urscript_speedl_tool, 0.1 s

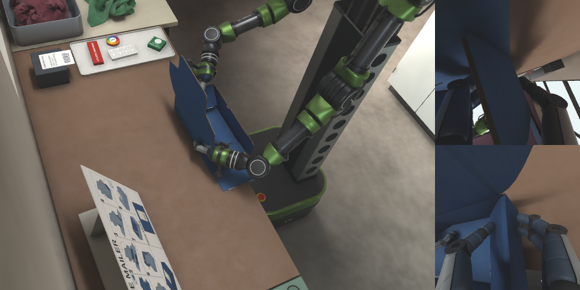R 48 1168 1035, -47 72 -51, -43 32 85, 35, tips 0 -29 145, 12 24 146, -12 23 147. L 112 1190 845, -51 50 70, -85 -41 -33, 33, tips 0 26 146, 12 -24 147, -12 -24 147. Base. Camera 1223, 11 81 58, 99 -14 0

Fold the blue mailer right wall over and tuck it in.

speedl(in_tool([-0.035, 0.005, 0.034, -0.54, 0.18, -0.50]), a=5) # right
rq_move(185) # right
set_thumb([0.000, 0.000, 0.000]) # right
set_index([0.000, -0.011, 0.000]) # right
set_middle([0.000, 0.021, 0.000]) # right
speedl(in_tool([0.000, 0.000, 0.000, 0.00, 0.00, 0.00]), a=5) # left
rq_move(180) # left
set_thumb([0.000, 0.000, 0.000]) # left
set_index([0.000, 0.000, 0.000]) # left
set_middle([0.000, 0.000, 0.000]) # left
set_base([0.000, 0.000, 0.00])
